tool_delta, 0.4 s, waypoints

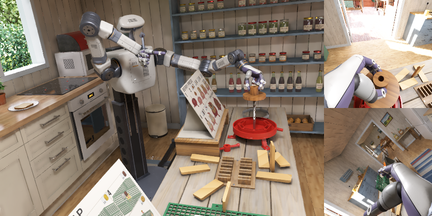R -56 217 1375, 74 2 -67, -67 -3 -74, 96, tips 15 -12 123, 21 106 124, 4 106 125, -13 107 122, -28 104 102. L 440 451 1425, -20 79 -58, -95 0 32, 35, tips 15 -21 124, 24 -71 125, 6 -71 125, -10 -43 56, -22 -42 51. Base. Camera 744, -4 34 94, 99 11 0

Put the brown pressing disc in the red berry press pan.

R499501500 L495500506500499500485t502485497i499508498m500507498r500500500l500500500 B500500500
